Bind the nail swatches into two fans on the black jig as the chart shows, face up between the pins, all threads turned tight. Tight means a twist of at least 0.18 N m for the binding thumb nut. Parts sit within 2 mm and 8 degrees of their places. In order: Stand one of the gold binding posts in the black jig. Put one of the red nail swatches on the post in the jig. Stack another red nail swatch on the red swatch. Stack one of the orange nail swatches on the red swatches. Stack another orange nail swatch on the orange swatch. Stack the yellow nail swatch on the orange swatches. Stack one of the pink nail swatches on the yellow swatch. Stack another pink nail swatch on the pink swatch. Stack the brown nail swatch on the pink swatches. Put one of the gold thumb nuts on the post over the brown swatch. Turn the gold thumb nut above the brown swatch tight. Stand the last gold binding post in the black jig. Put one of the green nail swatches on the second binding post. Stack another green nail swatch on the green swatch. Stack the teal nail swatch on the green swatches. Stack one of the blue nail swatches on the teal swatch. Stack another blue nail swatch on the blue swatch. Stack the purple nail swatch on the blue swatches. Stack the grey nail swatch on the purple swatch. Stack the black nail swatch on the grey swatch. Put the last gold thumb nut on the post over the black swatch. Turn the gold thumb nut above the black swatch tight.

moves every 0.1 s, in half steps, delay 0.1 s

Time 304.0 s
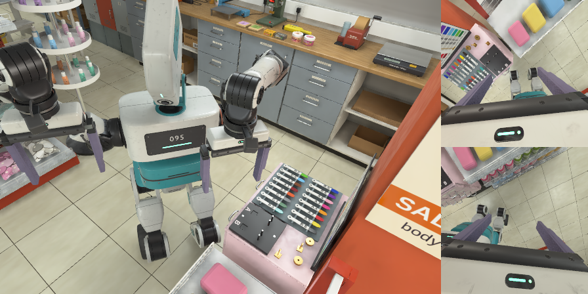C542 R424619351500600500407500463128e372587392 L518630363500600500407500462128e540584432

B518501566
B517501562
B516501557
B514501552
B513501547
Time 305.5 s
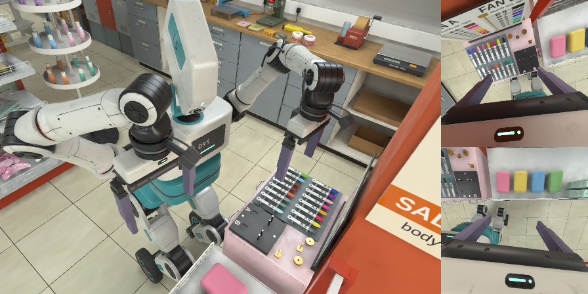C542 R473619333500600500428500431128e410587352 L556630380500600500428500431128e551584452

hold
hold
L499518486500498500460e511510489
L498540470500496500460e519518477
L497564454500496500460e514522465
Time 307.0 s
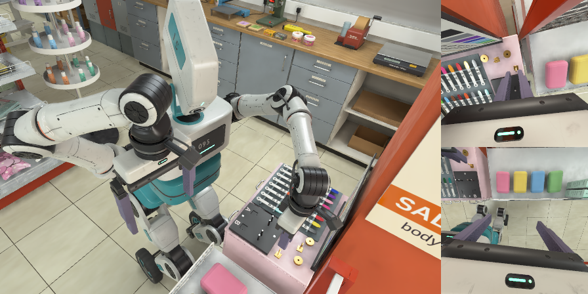C542 R473619333500600500428500431128e409587352 L553677347500600500434500425021e554606423

L500518496
hold
hold
hold
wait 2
L500516502
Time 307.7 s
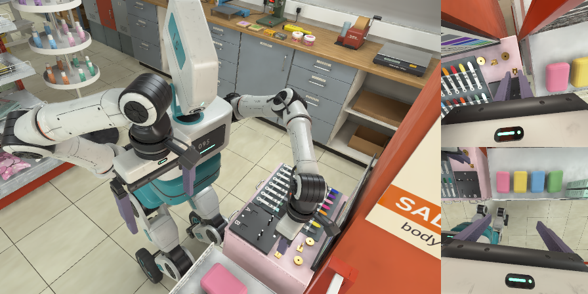C542 R473619333500600500428500431128e409587352 L553681347500600500434500425021e555608422

L498532502500498500500
L498538500
L500534500e512518495
L500522500e512516497
L500510500
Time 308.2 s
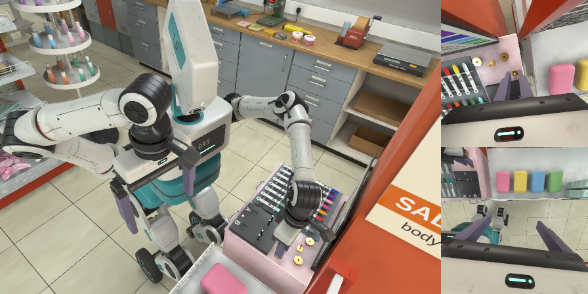C542 R473619333500600500428500431128e409587352 L553688347500600500435500424021e557611421

hold
hold
L500500500500500500480
hold
L500500500
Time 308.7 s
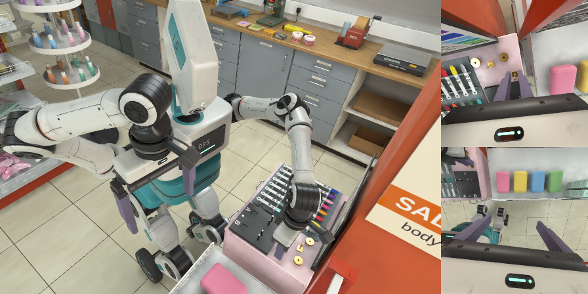C542 R473619333500600500428500431128e409587352 L553690347500600500435500424019e558612421

hold
hold
hold
L500482500500498500500
L498460504
L491444519500498500500
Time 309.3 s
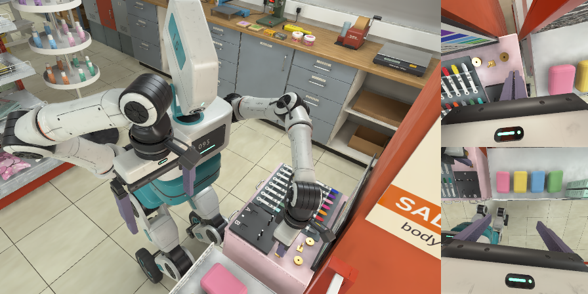C542 R473619333500600500428500431128e409587352 L553687347500600500436500424003e557611421

L483442541502496500500
L472460564
L463484582500498500500e516446569
L462496588500496500500e513450573
L462500590502496502500e512462569
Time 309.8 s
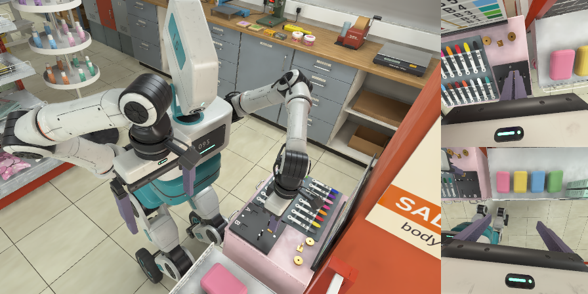C542 R473619333500600500428500431128e409587352 L545677365501600499438500422003e560597438

L463508586e510470561
L465518576502498502500
L477530551
L491538523502498500500
L498534506
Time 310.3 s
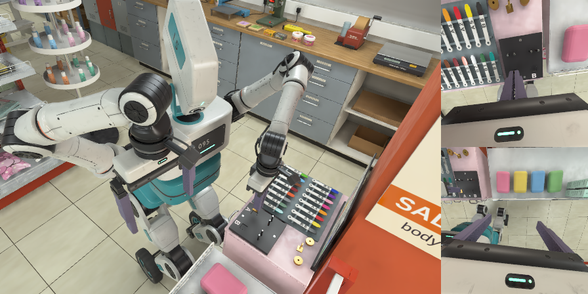C542 R473619334500600500428500431128e409587352 L538682382500600499439499421003e562592449

L500522500
hold
L500502500
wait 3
L500502498
L498504498
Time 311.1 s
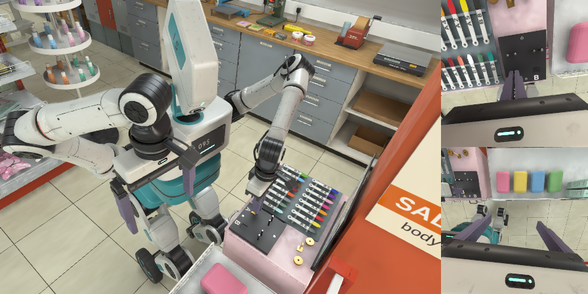C542 R473619333500600500428500431128e409587352 L538686382500600500440500420003e563593448

L498506500
L500508500
L502508500
L500506500
L500504500
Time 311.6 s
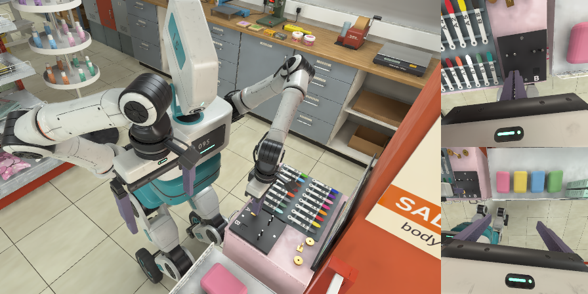C542 R473619333500600500428500431128e409587352 L538687382500600500440500420003e563594447

hold
hold
L500500500500500500517
hold
hold
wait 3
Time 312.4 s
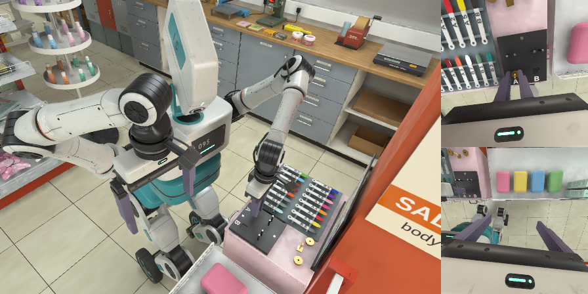C542 R473619333500600500428500431128e409587352 L538688382500600500440500420020e563594447

L500496500
L500488500e494494506
L500478500e493490510
L500470500e495492510
L509468511e503492522
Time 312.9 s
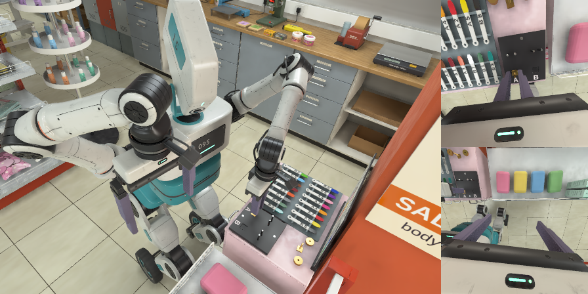C542 R473619333500600500428500431128e409587352 L538683382500600500440500420020e562592449

L526472530e513494541
L545482551e526498562
L560496570e535504578
L567506580e551522587
L569508582e556538590
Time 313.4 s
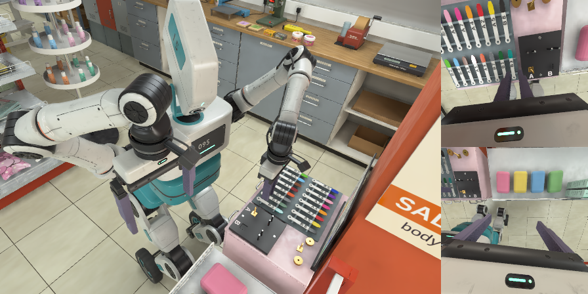C542 R473619333500600500428500431128e410587352 L549679394500600499440499420020e568592462

L569510580e552550589
L567512578e547560589
L556520566e540564571
L537532542e529552542
L519534521
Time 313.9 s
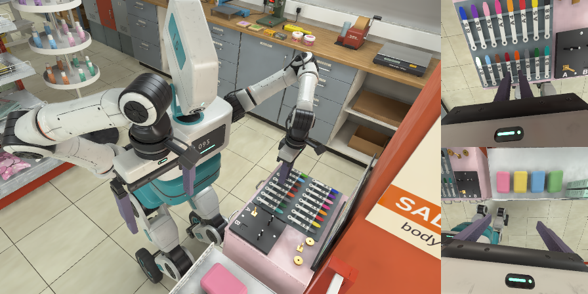C542 R473619334500600500428500431128e409587352 L566684414500600499440499420020e582607487

L507526508
L502514502
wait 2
L500500500
hold
L500506500
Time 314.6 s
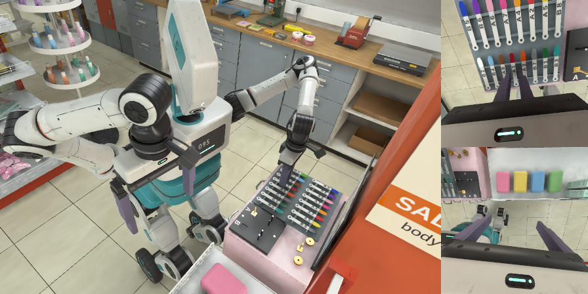C542 R473619333500600500428500431128e409587352 L567688416500600500440500420020e584611489

L500516500
L500518500
L500512500
L500506500
hold
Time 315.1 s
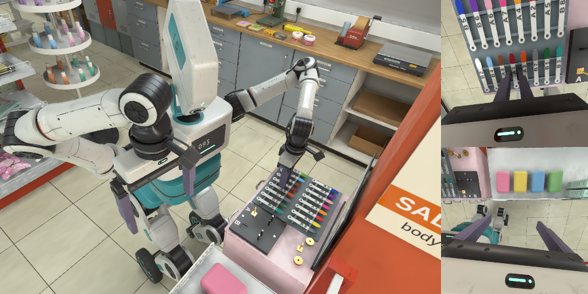C542 R473619333500600500428500431128e409587352 L567692416500600500440500420020e585612488

hold
L500500500500500500480
hold
hold
hold
hold
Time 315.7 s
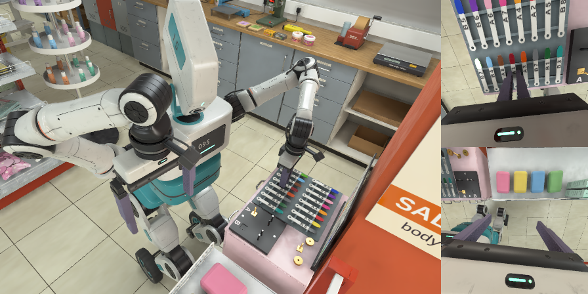C542 R473619333500600500428500431128e409587352 L568692416500600500440500420011e585612488

hold
L498496500
L498480500
L496460494
L484450471e486468475
L469450448e479458445
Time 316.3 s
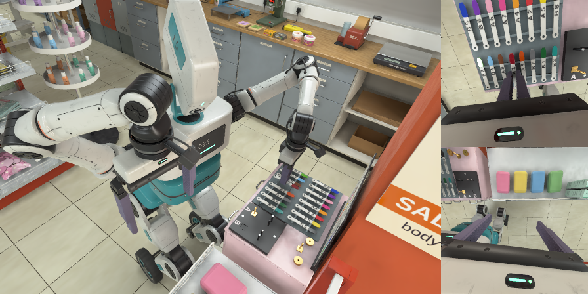C542 R473619334500600500428500431128e409587352 L567686415500600500440500420011e584611488

L458464429e479460425
L453480419e477468412
L451492413e476476408
L449498413e474484408
L449498415e469490414
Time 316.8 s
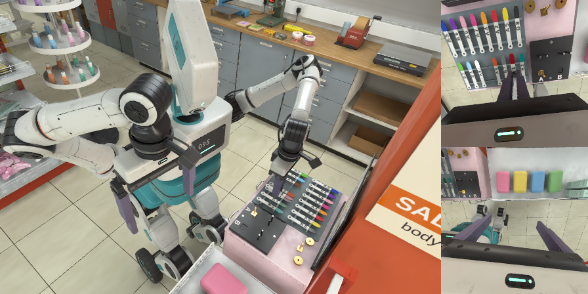C542 R473619333500600500428500431128e410587352 L554679394501600501440501420011e577601467

L453502421e469496420
L464510438e476504438
L477516458e485506459
L489514479
L498510494
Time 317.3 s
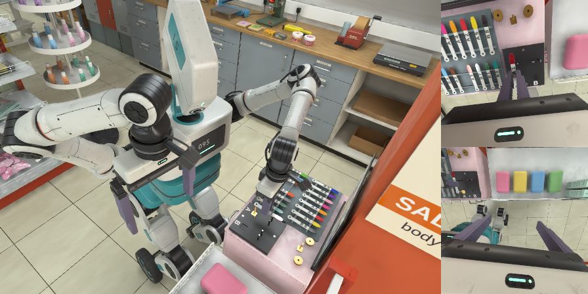C542 R473619333500600500428500431128e409587352 L544681377500600501440501420011e570600447

hold
hold
hold
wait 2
L500506500
L500514500
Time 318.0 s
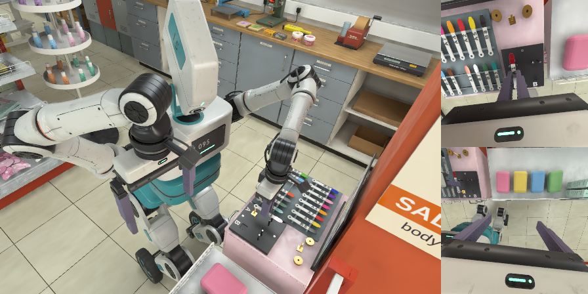C542 R473619333500600500428500431128e409587352 L544682377500600500440500420011e570601446

L500522500
L500528500
L500532500
L498530500
L500522500
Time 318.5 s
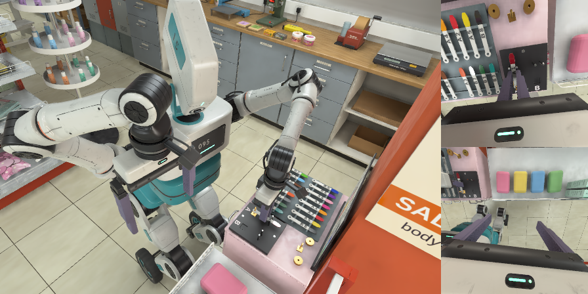C542 R473619333500600500428500431128e409587352 L544689377500600500440500420011e571603444

L500512500
L500508500
hold
L500506500
hold
hold
L500504500
L500500500500500500510
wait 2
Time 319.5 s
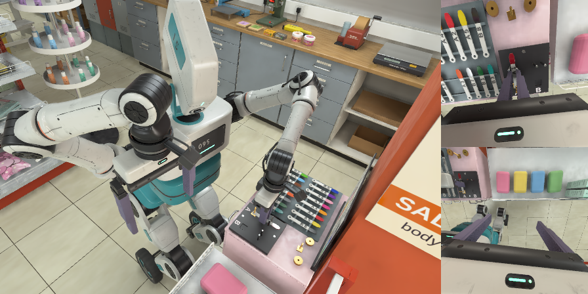C542 R473619333500600500428500431128e409587352 L544691377500600500440500420011e572604444

hold
L500498500
L500486500e494490504
L500472500
L500462500
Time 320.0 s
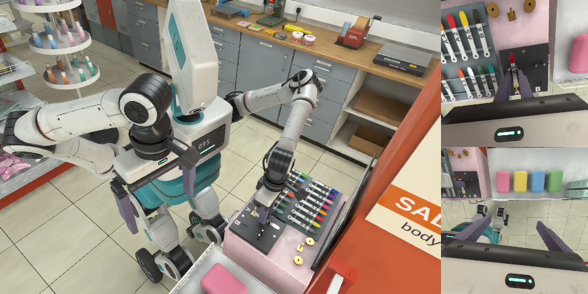C542 R473619333500600500428500431128e409587352 L544689377500600500440500420021e571603444

L504456502
L522460505
L543472511
L567488516e520506531
L587500519e528514536
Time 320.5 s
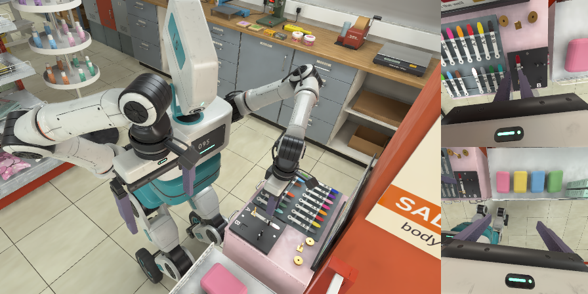C542 R473619333500600500428500431128e409587352 L551680378500600500440500420021e572601449

L595506522e530520536
L593508522e528520534
L591510522e524520530
L583514519
L557526514
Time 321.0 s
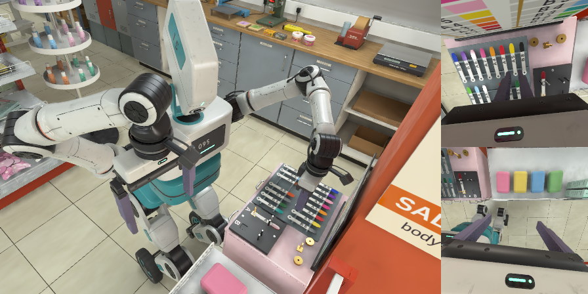C542 R473619333500600500428500431128e409587352 L578682385500600500440499420021e581608460

L532534508
L514528503
L504518500
L500508500
hold
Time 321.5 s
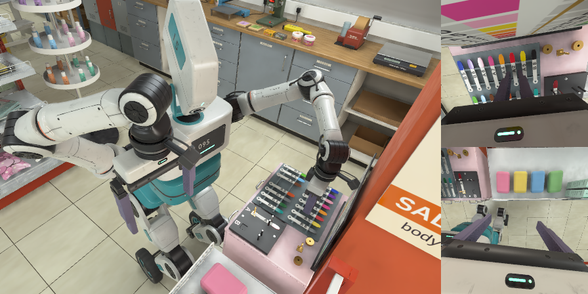C542 R473619333500600500428500431128e409587352 L583688386500600500440500420021e583611461

hold
L500510500
L500518500
L500514500
L500508500
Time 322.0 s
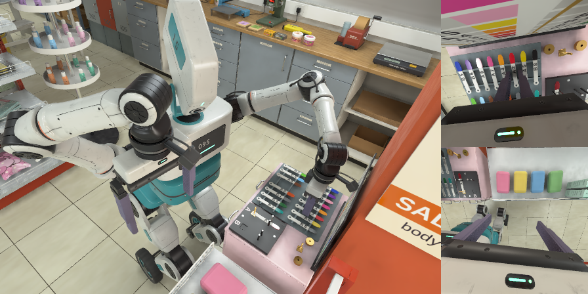C542 R473619333500600500428500431128e409587352 L583691386500600500440500420021e584612460

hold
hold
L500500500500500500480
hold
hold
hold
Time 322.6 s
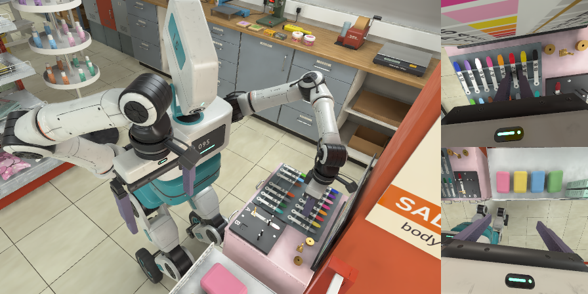C542 R473619333500600500428500431128e409587352 L583691386500600500440500420020e584612460

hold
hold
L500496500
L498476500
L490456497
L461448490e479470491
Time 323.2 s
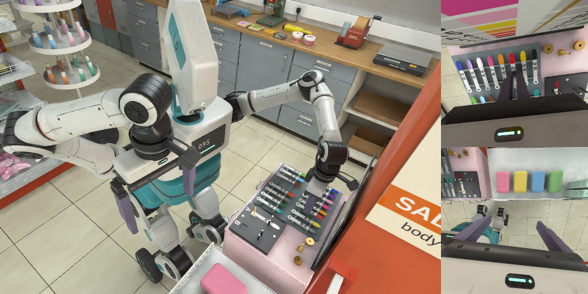C542 R473619333500600500428500431128e409587352 L582688386500600500440500420011e584611461

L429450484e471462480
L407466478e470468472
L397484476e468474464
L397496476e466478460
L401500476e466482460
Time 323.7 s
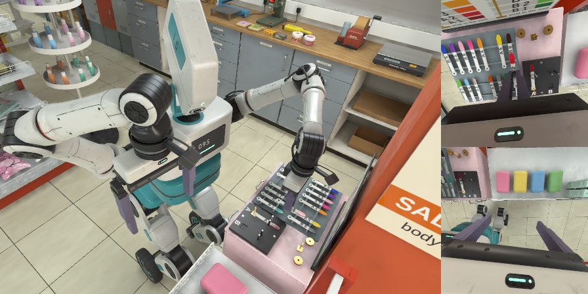C542 R473619333500600500428500431128e409587352 L560678380501600500440501420011e576603455

L419508483
L445512487
L472514492
L490510497
L500506500
